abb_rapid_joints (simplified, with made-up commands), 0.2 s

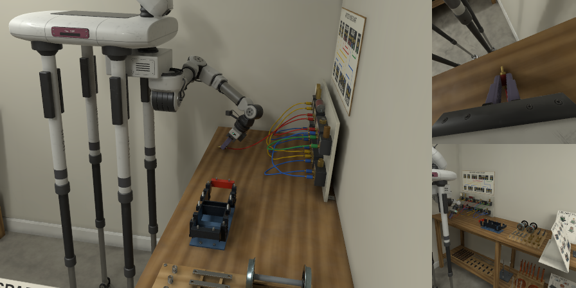R joints -89 101 111 124 80 99 159, 448 229 16, -56 11 -82, 18 98 0, 12. Torso joints 688. Base. Camera 670 -1492 717, -14 92 -37, 99 16 4
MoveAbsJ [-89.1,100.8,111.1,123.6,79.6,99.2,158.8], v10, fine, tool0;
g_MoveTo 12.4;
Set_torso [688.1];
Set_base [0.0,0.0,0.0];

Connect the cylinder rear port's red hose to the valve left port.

MoveAbsJ [-90.1,102.7,108.5,124.6,77.5,100.0,158.7], v100, fine, tool0;
g_MoveTo 0.4;
Set_base [0.0,0.1,0.0];
